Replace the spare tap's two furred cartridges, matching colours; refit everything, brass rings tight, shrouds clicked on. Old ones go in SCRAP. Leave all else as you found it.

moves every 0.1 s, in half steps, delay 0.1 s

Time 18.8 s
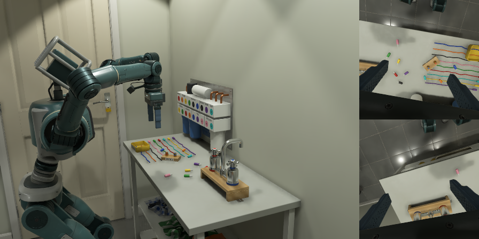C514 R473581556500600500469500595110e425532498 L467577637500600500468500595110e406535679

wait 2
R501500497502504499500
R500498493504510500500
R500496488504516500500
R502496485507522500500
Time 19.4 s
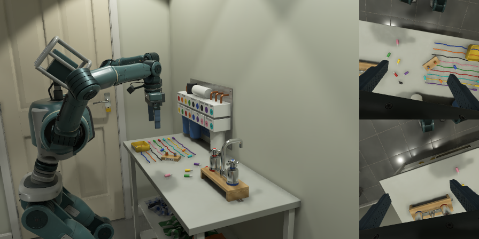C514 R473581555500600502473498596110e425532497 L467577637500600500468500595110e406535679

R503496482512528500500
R502494477514534500500
R501494476514540500500e474512469
R500496474518544503500e471516469
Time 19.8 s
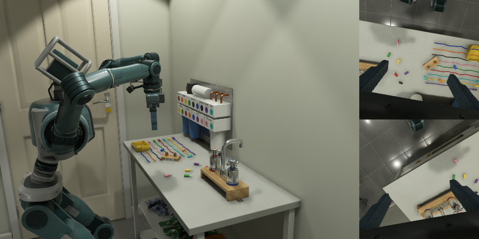C514 R474580551502599510495490599110e422535492 L467577637500600500468500595110e406535679

R500496474522548505500
R500498474525552506500
R499498475527556509500
R498502478530558514500
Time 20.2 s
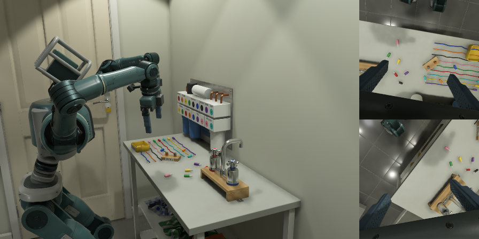C514 R474579546505597525531474592110e416540485 L467577637500600500468500595110e406535679

R498502482533560519500e475546459
R499504487535560523500
R499506494537560526500
R499508503542558533500
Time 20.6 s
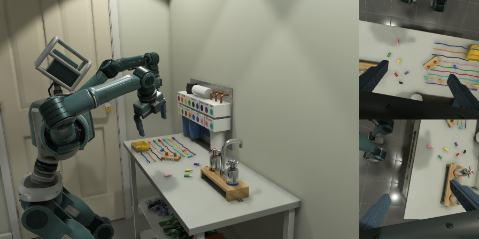C514 R474579542507588546570462561110e411550476 L467577637500600500468500595110e406535679

R498506513543556539500
R499504522542552545500e502572477
R497502533542546549500e514576484
R496498543544540555500e522578491
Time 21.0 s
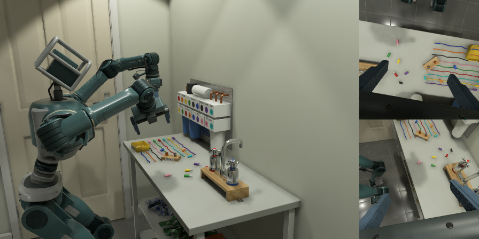C514 R473580544507574566593471522110e410565470 L467577637500600500468500595110e406535679

R493494554541534559500e532576499
R490490563537528564500
R488482571534520566500e548568517 Le500500500
R501464566530514548500e561564526
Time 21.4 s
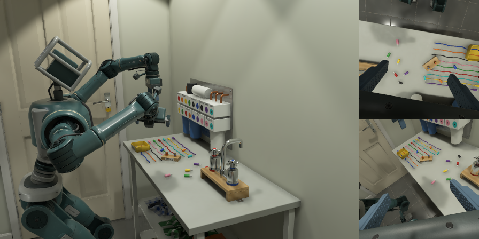C514 R472579557498550587598517492110e416580469 L467577637500600500468500595110e406535679

R524438551525508513500e565548533
R541420536520506487500e566530539
R544418536515504479500e572522547
R535464549502498487500e569512551
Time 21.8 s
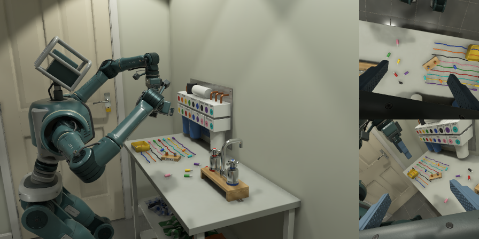C514 R477566567499534594596526492110e429591476 L467577637500600500468500595110e406535679

R525532562483490499500e561500549
R513576567468484506500e558492551
R505588565461484505500e553486552
R501584558457486503500e548478550
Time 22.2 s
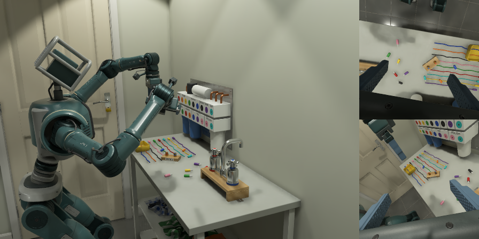C514 R482573580491547588597525496110e443592486 L467577637500600500468500595110e406535679

R498580550456486501500e542474549
R498576542457488499500e540468548
R500570533455488495500e534466547
R502562522455490492500e531464549 Le500496500
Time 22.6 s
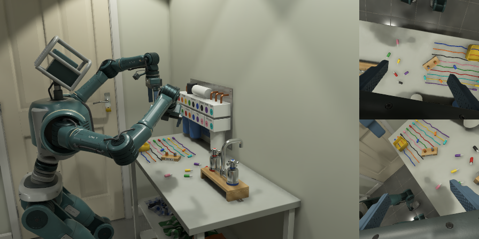C514 R481590590484572568597524498110e452586497 L467577637500600500468500595110e406535679

R502554515457492491500e524458546
R506550506459496490500e519462542 Le499506498
R510540501459498490500e518458543
R510532496462498488500e512460535
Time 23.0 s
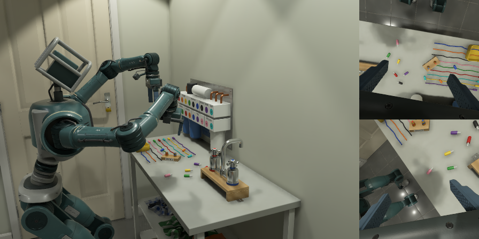C514 R482600593485590541598518496110e458579507 L467577637500600500468500595110e406536679

R511530491464498487500e508464532
R514522489468498490500e505468527
R515516486472500489500e505470527
R513510487475500490500e502474522
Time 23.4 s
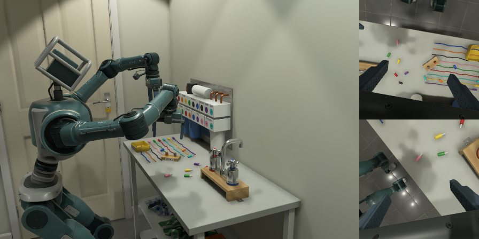C514 R485606591492598518599509494110e460571514 L467577637500600500468500595110e406535679

R510506486478502490500e500474519
R510504489483502492500e500480514
R508502490487500494500e499484510
R506502494492500495500
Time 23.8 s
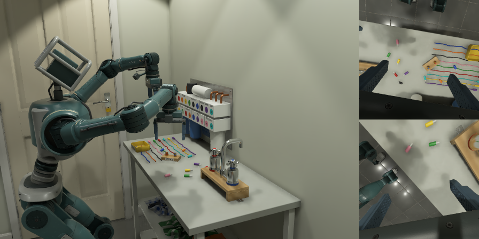C514 R487608589499600503600501492110e460566518 L467577637500600500468500595110e406535679

R505502497496500498500
hold
R500500500
hold
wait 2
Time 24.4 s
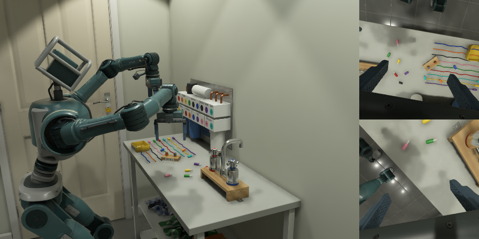C514 R488608588500600500600500493110e460564519 L467577637500600500468500595110e406535679

B501497500
B503493501
B505489501
B506485502
B507481502
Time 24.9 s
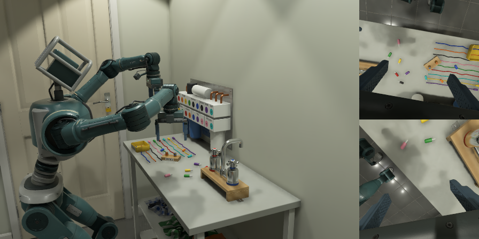C514 R490608586500600500600500493110e462564517 L469577635500600500468500595110e408535677

B509477503
B511474503
B512471503
B513468504
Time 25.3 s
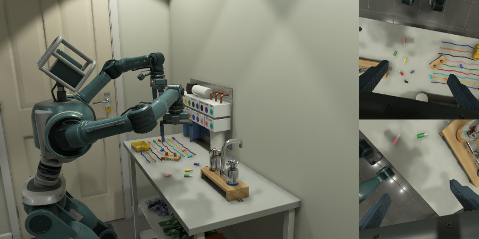C514 R496608580500600500600500493110e469564510 L474577628500600500467500595110e413535670

B514465504
B515463504
B515462504
B515462505
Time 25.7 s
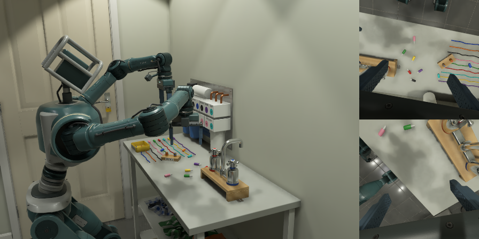C514 R506608569500600500600500495110e480564500 L484577618500600500466500594110e422535659

B516461505
B516460504
B516460504
B516461504
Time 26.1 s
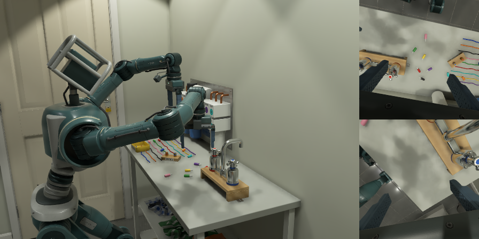C514 R518608558500600500600500496110e493564488 L495577606500600500465500594110e433535646

B515463505
B514465504
B513467504
B513469503
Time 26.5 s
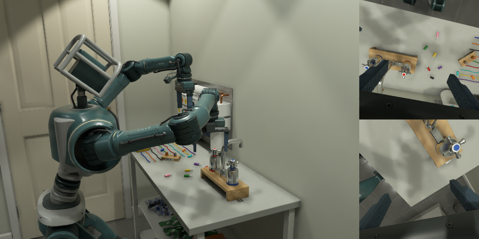C514 R529608547500600500600500497110e505564477 L506577595500600500464500593110e443535634

B512472503
B510475503
B508479503
B507483502
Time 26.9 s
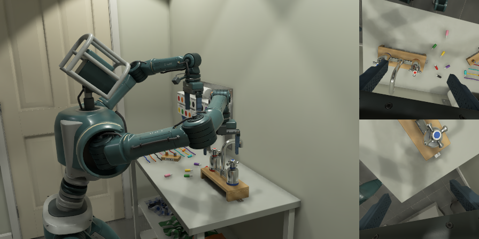C514 R538608538500600500600500498110e514564468 L515577586500600500463500593110e451535625

B505487501
B504491501
B502495501
hold
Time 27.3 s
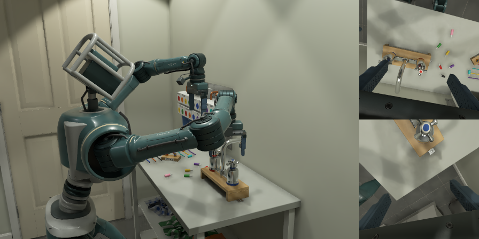C514 R542608534500600500600500499110e519564464 L519577582500600500463500593110e455535620

hold
hold
hold
hold
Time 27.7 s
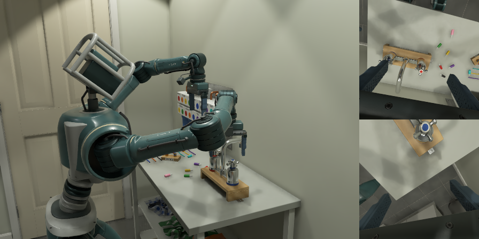C514 R543608534500600500600500499110e519564464 L519577582500600500463500593110e455535620

R500500500500528500460 L500500500500454500460
R500500500500554500460 L500500500500408500460
R500500500500568500460 L500500500500386500460e487476482
R500500500500568500460 L500500500500386500500
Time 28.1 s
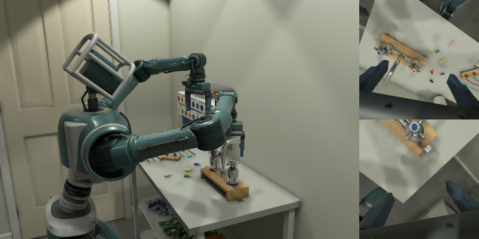C514 R543608534500600500597500474092e519564464 L519577582500600500428500570110e455534619

R500500500500568500500 L500498500500384500500
R500500500502568499500 L500500500500384500500e487478480
R500500500501568497500 L500500500500386500500
R499500498500568500500 L499500498500386500460
